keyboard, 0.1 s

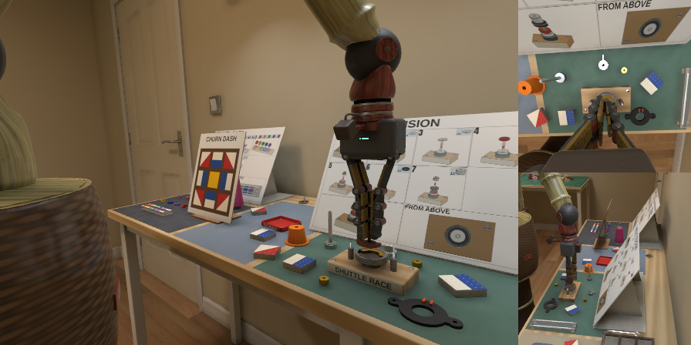R 180 169 489, -1 100 0, 71 1 -70, 3. Base. Camera 251, -1 13 99, 100 5 0

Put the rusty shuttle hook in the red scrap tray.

> a8 r15 w13 x3
